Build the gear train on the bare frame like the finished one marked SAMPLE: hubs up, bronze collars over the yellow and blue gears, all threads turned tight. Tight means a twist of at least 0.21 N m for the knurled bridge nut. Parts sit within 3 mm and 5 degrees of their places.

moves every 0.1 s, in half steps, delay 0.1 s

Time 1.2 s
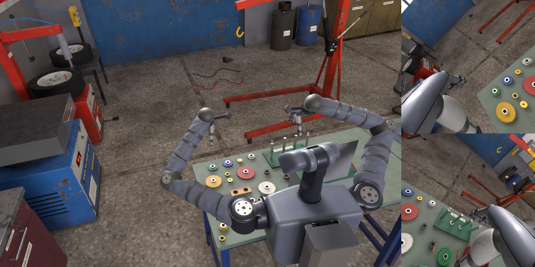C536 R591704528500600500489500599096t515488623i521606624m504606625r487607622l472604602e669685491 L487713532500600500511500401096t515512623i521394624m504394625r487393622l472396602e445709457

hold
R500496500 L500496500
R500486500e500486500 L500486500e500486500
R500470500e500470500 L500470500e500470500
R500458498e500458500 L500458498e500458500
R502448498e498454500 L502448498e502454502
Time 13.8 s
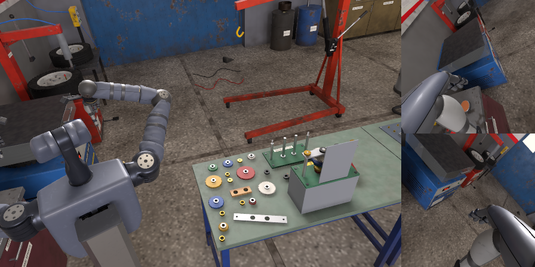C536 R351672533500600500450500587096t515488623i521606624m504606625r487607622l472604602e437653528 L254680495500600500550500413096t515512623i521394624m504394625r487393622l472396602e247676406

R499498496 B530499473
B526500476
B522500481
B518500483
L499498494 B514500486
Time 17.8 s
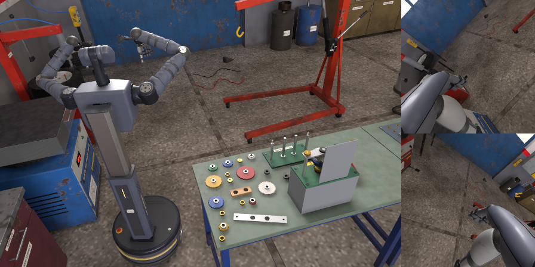C536 R383672713500600500504500600096t515488623i521606624m504606625r487607622l472604602e453653662 L280680732500600500496500400096t515512623i521394624m504394625r487393622l472396602e227676659

B569498475
B568498476
B566499477
B564499478
B562499477
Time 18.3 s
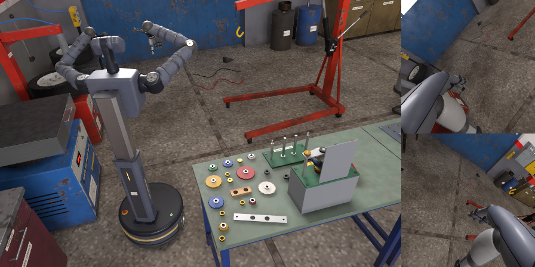C536 R397672746500600500513500599096t515488623i521606624m504606625r487607622l472604602e463653688 L297680775500600500487500401096t515512623i521394624m504394625r487393622l472396602e238676708

B560499477
B557499479
B554499480
B551499481
R497498496 B548499483
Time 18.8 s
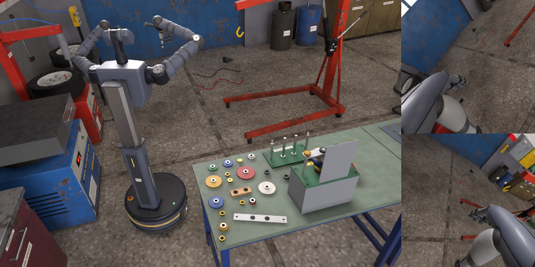C536 R412672773500600500521500598096t515488623i521606624m504606625r487607622l472604602e473653710 L315680810500600500479500402096t515512623i521394624m504394625r487393622l472396602e250676748

B545499484
B542499485
B538499486
B534499488
B530499490
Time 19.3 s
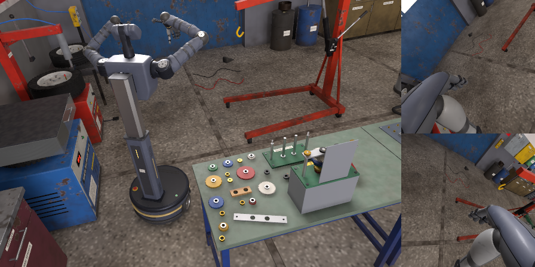C536 R424672792500600500527500596096t515488623i521606624m504606625r487607622l472604602e481653726 L329680834500600500473500404096t515512623i521394624m504394625r487393622l472396602e262676778

B526499492
L497498496 B522500494
B518500495
B514500495
B510500495
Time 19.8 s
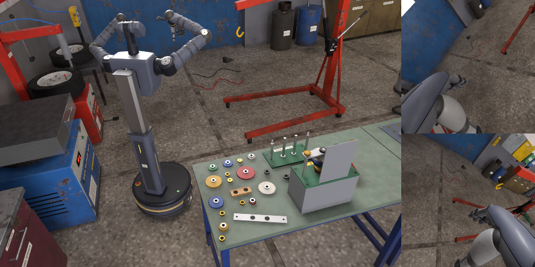C536 R431672802500600500530500595096t515488623i521606624m504606625r487607622l472604602e486653735 L337680847500600500470500404096t515512623i521394624m504394625r487393622l472396602e268676794

B506500497
B502500497
B501500495
B501500491
B502500487
